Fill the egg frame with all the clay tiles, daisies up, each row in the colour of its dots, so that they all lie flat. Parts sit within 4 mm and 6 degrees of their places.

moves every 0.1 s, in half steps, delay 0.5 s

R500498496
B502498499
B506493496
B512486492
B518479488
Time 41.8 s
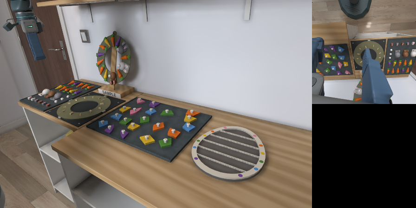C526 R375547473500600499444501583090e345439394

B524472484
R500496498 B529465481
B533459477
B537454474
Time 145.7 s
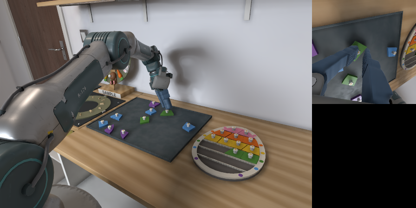C526 R509615476528593475540465415017e465528404

hold
hold
R499494494
hold
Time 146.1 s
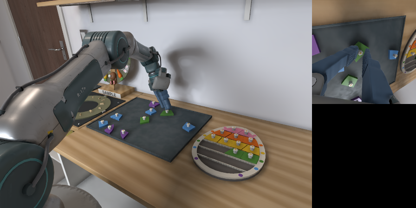C526 R509616477529593477543465417017e464527404

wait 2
R499508494
R501520490500500498500
R501522492
R500514496
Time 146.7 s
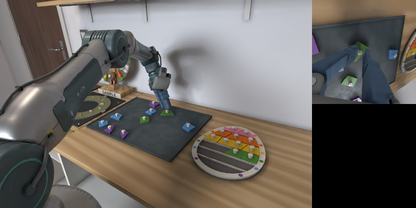C526 R509616476529593477543465417017e464527404

hold
R498500496500500500492
hold
hold
hold
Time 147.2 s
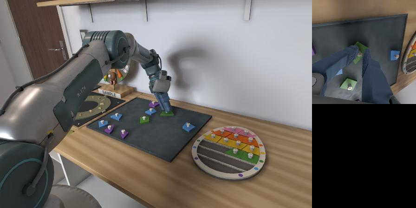C526 R509619476530592476543465417017e465527404

R500494496
R500478496500500500496
R499460494500502500500
R503458486500516500500
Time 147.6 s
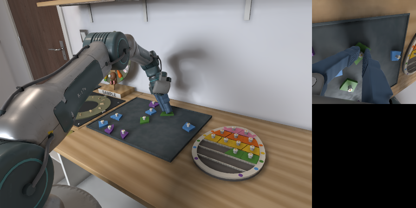C526 R509620476530592476543465417012e465528404

R511470473502536500500
R520478456502558500500
R524478443502574500500
R526480437502582500500
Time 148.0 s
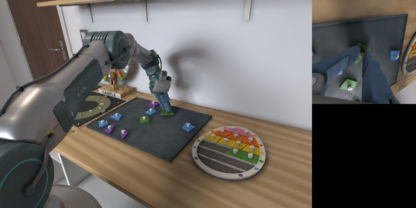C526 R509618475530592476543465417012e465527404

R526486437502584500500
R526488439502584500500
R526490439500584500500
R526492441500584500500
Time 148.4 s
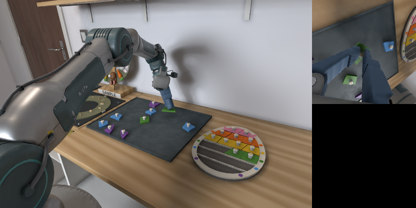C526 R512612470522593470516466407012e467525403

R526494443502584498500
R526494443502584498500
R526492443500584498500
R528494445500584498500
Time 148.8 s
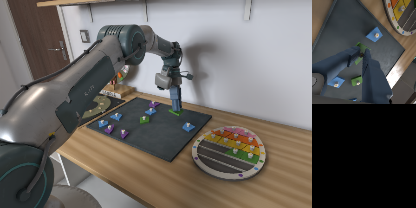C526 R518610458502593464461467414012e477524398

R528494445500584498500
R528496445500584498500
R528494445500584498500
R529494447498584498500
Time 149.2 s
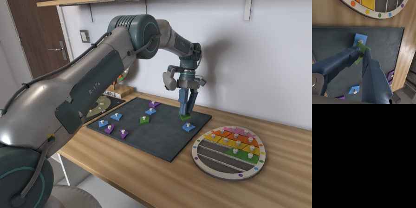C526 R524609446483593469419468451012e486518391

R531494447498584498500
R531496447498584498500
R533496446498582498500
R533498446498582500500
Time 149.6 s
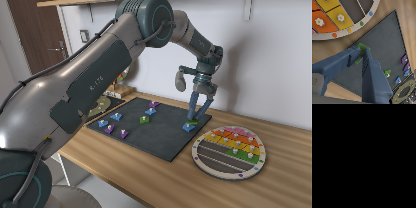C526 R530609436469594483405470506012e494509381

R533502446498584500500
R535504446498584500500
R535506448498582500500
R531508453498572500500
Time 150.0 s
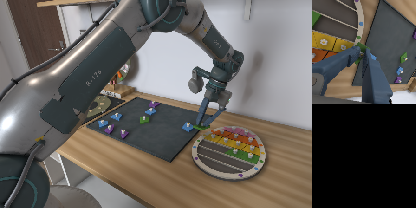C526 R537609425465594502425471560012e499500369

R526510459498562500500
R517508470498544500500
R510508481498526500500
R505504489500512498500
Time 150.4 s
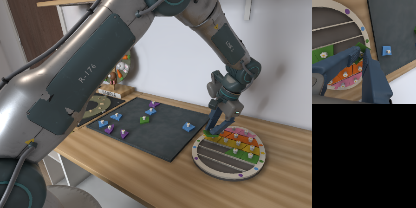C526 R544610415471594519472472592012e501492358

hold
hold
hold
hold
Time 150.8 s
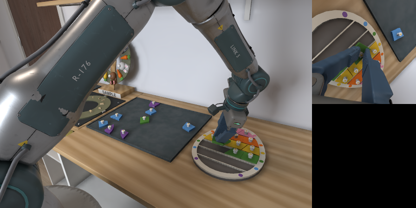C526 R549612408480594528509474596012e502488351

hold
hold
R498498500
hold
hold
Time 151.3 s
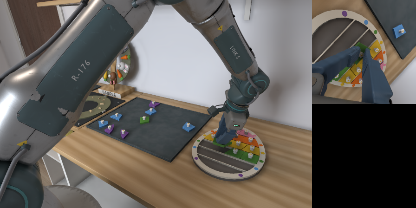C526 R550613407482594528512474596012e502487351

hold
R500506498
R500518496
R500524496
R500520498
R498512498
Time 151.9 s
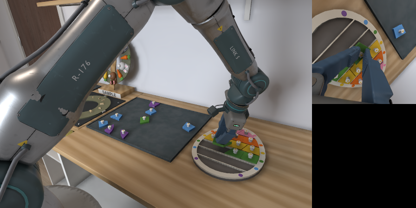C526 R550613407482594528512474596012e502487351

R500504498
R502500500
R504500502504500498500
R502502502513498491500
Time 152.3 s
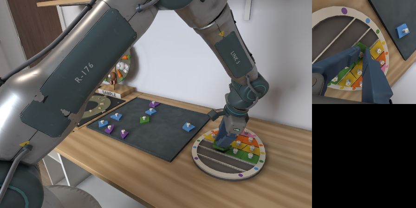C526 R550617407482594528512474596012e503489352

R500502498520500484500
R498502496515500486500
R498504496506500495510
R498502498500500500505
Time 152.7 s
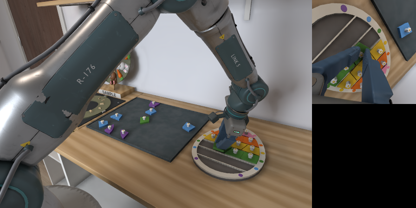C526 R550618407482594529512473596012e504490352

hold
R498500498
hold
hold
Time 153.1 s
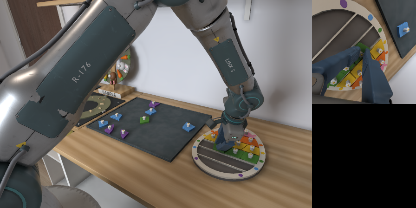C526 R550619407489592538509463592012e503488350

R498480498
R494462501
R475456515500498500500
R453466535500498498500
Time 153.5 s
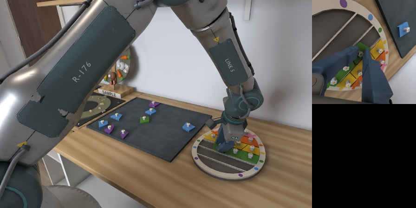C526 R550619407489592538510463592016e503488350

R426474562500498496500
R406480580497496494500
R393486589497496494500
R393492589500496496500
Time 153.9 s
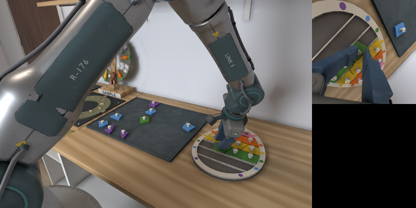C526 R550615408489592538510463592017e501486349

R394496587500496496500
R394498587500496496500
R392500587499496494500
R392500587499496494500
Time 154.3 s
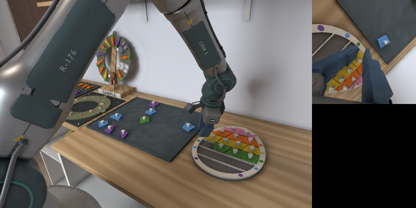C526 R534610421491593536506464593017e492481354

R395502589499496494500
R396506587500496496500
R406512578502496496500
R420516565502498496500
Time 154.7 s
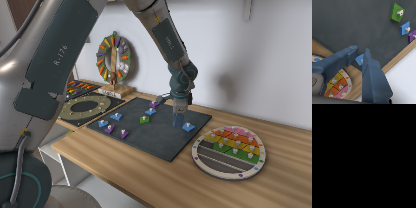C526 R512610439494594535503465594017e479479363

R446516544
R469512527
R485508510500498500500
hold
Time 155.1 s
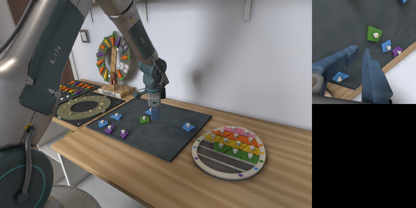C526 R491612457497594533499467594017e467481374

hold
R500496498
hold
hold
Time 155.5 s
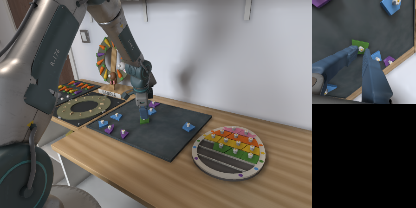C526 R481616465499594533497467594017e461485380

hold
R498510502502500500500
R499522506
R499524506
R500514502
R500504498
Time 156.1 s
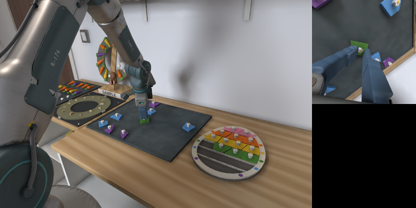C526 R480616466498594533497467594017e460485381

R500500496500500500492
hold
hold
hold
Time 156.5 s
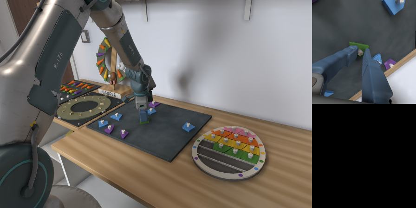C526 R480620467498594534497466594017e461488383

hold
hold
R498494498502500500495
R498478498502500500504
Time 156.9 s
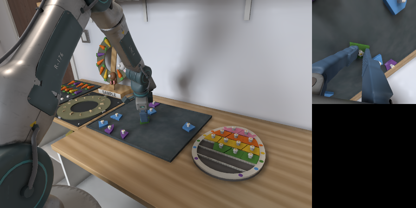C526 R480620467498594534497466594014e461489384

R501460494
R516454480500492498500
R535462464500484498500
R559470444502474498500
R577474426504466496500
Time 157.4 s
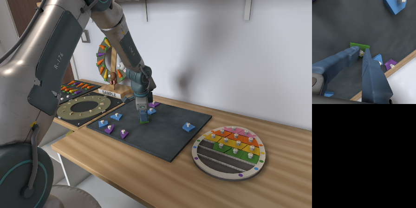C526 R480620467498594534497466594013e461489384

R586480417506460495500
R586486415506460495500
R586492417506460495500
R584492417505460493500
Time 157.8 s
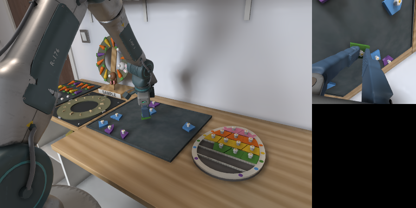C526 R484613464497594535491465593013e462484379

R584494417504460496500
R584494415504460496500
R586498415506460497500
R582502417506462497500
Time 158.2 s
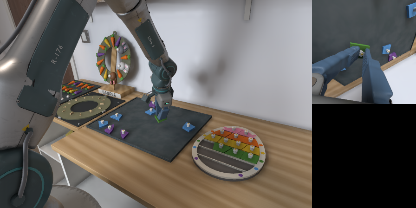C526 R501609449490593537467462587013e473480369

R575506426504466498500
R562512437504470498500
R542514455502478498500
R525514471502488500500
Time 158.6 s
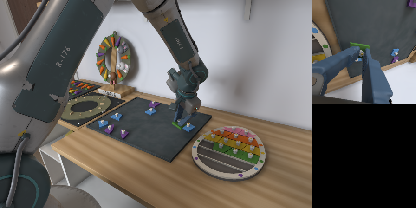C526 R518608432482591536444460572013e484480360

R511506487
R503502494500498500500
hold
hold
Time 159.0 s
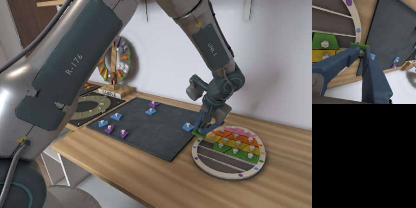C526 R534610418474590535427458554013e496484354

R498496498
hold
hold
R498512498
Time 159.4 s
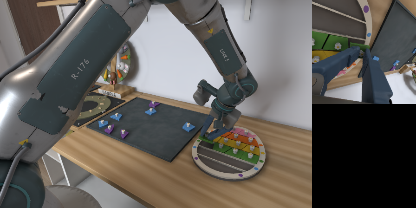C526 R538612414472590534424457550013e500487353

R498524498
R500524498
R500514498
R501504494
R501500492
R501502494497500494500
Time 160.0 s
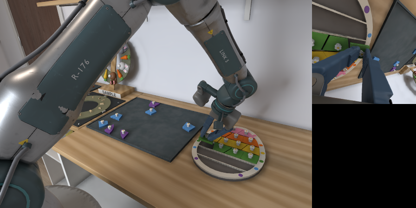C526 R538614414472590534424458550013e500487353

R500506498493502491500
R496504498
R494500497496500498500
R496502496489500507500
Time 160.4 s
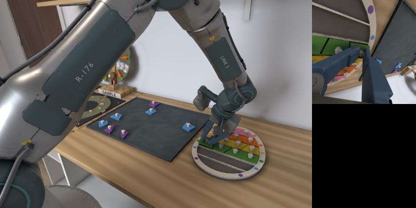C526 R538617414472590534424458550013e502490354

R498504498481500514500
R500506500483500512500
R500502500494500505510
R498498500500500500504
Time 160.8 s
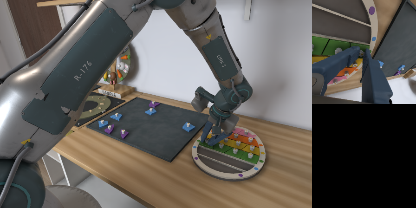C526 R538618413476592531423462552013e500489355

hold
hold
hold
hold
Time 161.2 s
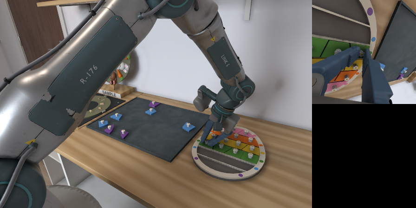C526 R538620413470593521426463556013e502493358

hold
R498478498
R496462500500496500500
R481458508500482500500
R460470520500466500500
R438478539500444500500
R421480548500426500500
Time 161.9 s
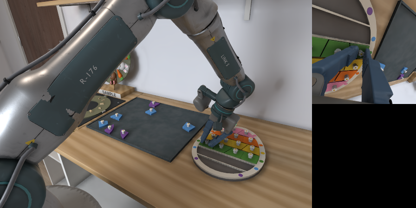C526 R538619414470593522426463555017e502493358

R411484553500416500500
R411488553500416498500
R411492553500416500500
R413494553500416500500
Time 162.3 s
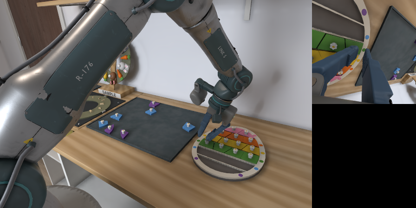C526 R534613416467593518420463546017e499490359

R415498553502416500500
R415498553502416500500
R415498553500418500500
R415498555500418500500
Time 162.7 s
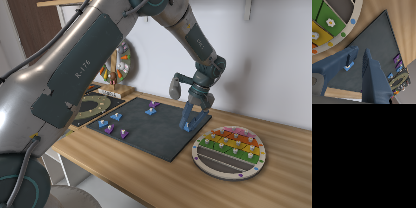C526 R517610426464593498407464497017e490492370

R415498555502416500500
R417498555502416500500
R417498557502418500500
R418500559500418500500
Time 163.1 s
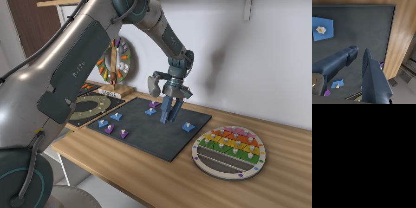C526 R500610437471593478425464444017e479496382

R418502559500416500500
R418502559502416500500
R418504559502416500500
R420508559502418500500
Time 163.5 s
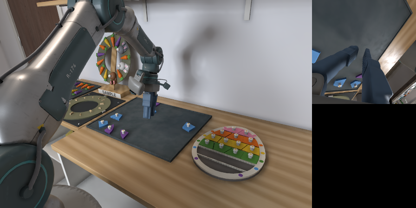C526 R483610449488593466470464412017e464501392

R427514554502426500500
R438514547502438500500
R457512531502458500500
R474510517502474502500
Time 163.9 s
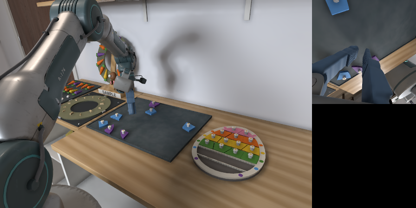C526 R466611461509593465525464410017e449507399

R489504507502488502500
hold
R498498498500500500500
R498498498
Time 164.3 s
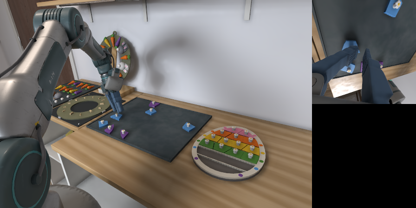C526 R451614472525594475567465435017e436512402

hold
hold
hold
R503510494
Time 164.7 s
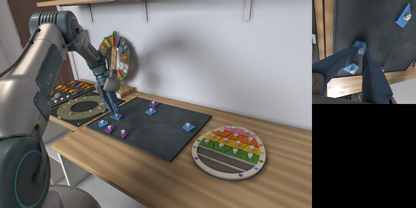C526 R448615475527594479575465443017e433513403

R505522491502500500500
R505526493
R502514496
R500506498
R498498498500500500492
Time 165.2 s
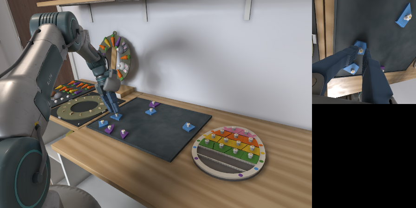C526 R448616475527594478575465444017e433513403

hold
hold
R500498496
R500496496
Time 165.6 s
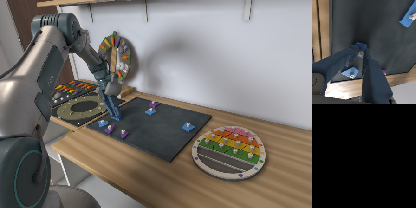C526 R449620474527594479575466443017e434514403

R500478496500500500496
R501460494500502500500
R518458480502516498500
R542470459502536498500
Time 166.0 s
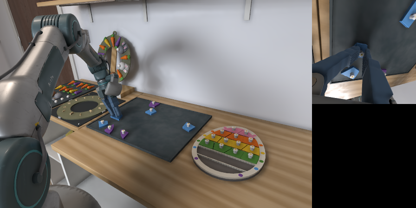C526 R449620475527594479575466443013e434515404

R572476436502558498500
R592476418500574498500
R599480407500582498500
R601484407500584498500
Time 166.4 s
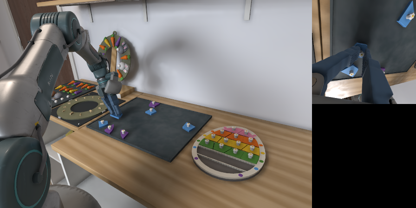C526 R449617474527594479575466443012e434512403

R599490407500584496500
R601492409498584496500
R599494409498584498500
R599492411498584498500
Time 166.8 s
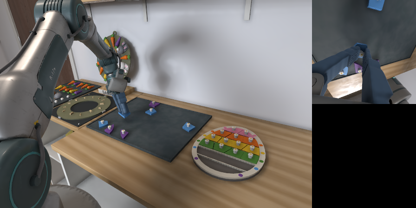C526 R462612463519594472549466420012e443504398

R599494411498584496500
R600494413498582496500
R602494413496582498500
R602494413496582498500
